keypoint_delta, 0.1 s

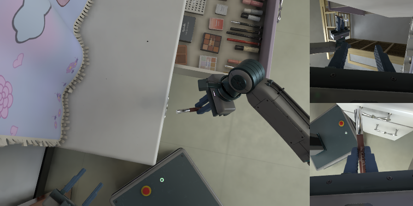R 140 863 122, -41 88 -26, -20 19 96, 12. L -174 795 -84, 61 20 77, -77 -8 63, 50. Camera 1657, 0 99 16, 100 0 0

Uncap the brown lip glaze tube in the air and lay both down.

R453494456494491492495488468 L512496511543485480512527465
